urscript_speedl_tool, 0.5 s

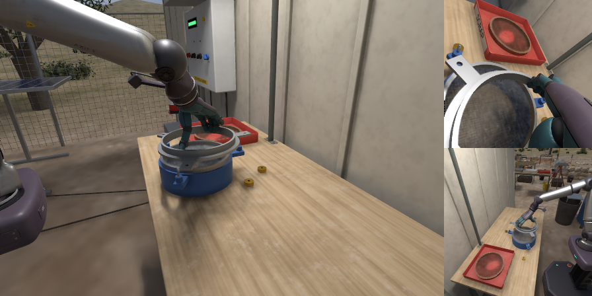R -79 234 600, -1 100 0, 36 1 93, 96, tips 14 -31 110, 21 128 108, 4 129 109, -12 128 106, -30 124 85. Base. Camera 1162, -2 39 92, 100 4 0

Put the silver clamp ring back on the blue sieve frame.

speedl(in_tool([0.048, 0.059, 0.002, -0.01, 0.02, 0.11]), a=5)
rq_move(0)
set_thumb([0.002, -0.001, -0.002])
set_index([0.001, 0.002, -0.002])
set_middle([-0.001, 0.005, -0.002])
set_ring([-0.001, 0.005, -0.004])
set_little([0.000, 0.000, 0.000])
set_base([0.000, 0.000, 0.000])
